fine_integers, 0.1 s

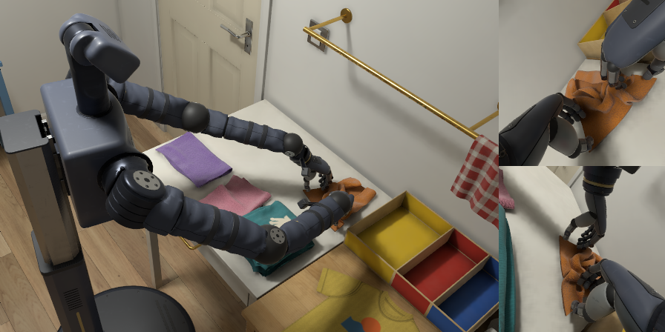R 705 -160 833, 20 -3 -98, 57 82 9, 30, tips 15 24 124, 21 70 125, 4 69 125, -12 70 122, -28 72 109. L 716 -20 830, 0 0 -100, -98 22 0, 37, tips 15 -21 124, 21 -73 125, 4 -73 125, -13 -74 122, -27 -76 109. Base. Camera -91 -1002 2095, 35 63 -69, 90 -44 6
70550,-15964,83254,8840,27997,423,3010,1471,2438,12442,2110,6959,12500,419,6935,12506,-1233,7009,12155,-2781,7175,10942,71550,-2035,82993,-19643,24475,10,3712,1519,-2094,12438,2100,-7286,12497,378,-7327,12515,-1256,-7357,12169,-2725,-7553,10912,0,0,0

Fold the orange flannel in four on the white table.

70653,-15858,82431,8857,27986,432,3035,1457,2407,12402,2107,6967,12498,419,6958,12514,-1236,7003,12158,-2774,7160,10941,71554,-1945,82171,-19639,24473,10,3715,1510,-2046,12438,2129,-7321,12555,411,-7348,12504,-1246,-7339,12185,-2746,-7514,10935,-3,0,2
